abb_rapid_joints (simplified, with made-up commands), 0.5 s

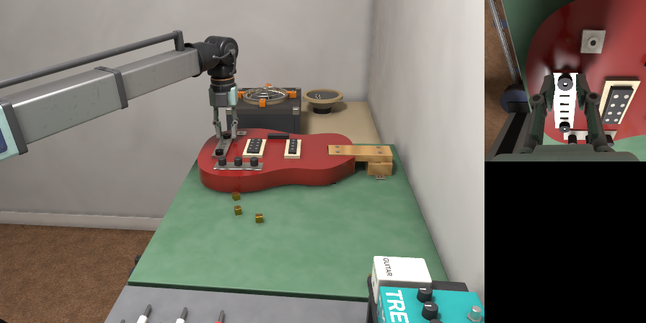R joints 33 93 199 199 0 -93 -36, 768 -468 78, 0 0 -100, 6 -100 0, 29. Torso joints 621. Base. Camera -322 -708 526, 88 16 -44, 16 -99 -5
MoveAbsJ [33.1,92.9,199.3,199.3,-0.1,-93.0,-36.3], v10, fine, tool0;
g_MoveTo 29.5;
Set_torso [621.1];
Set_base [0.0,0.0,0.0];

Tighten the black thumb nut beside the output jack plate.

MoveAbsJ [33.1,92.9,199.2,199.2,-0.1,-92.9,-105.2], v10, fine, tool0;
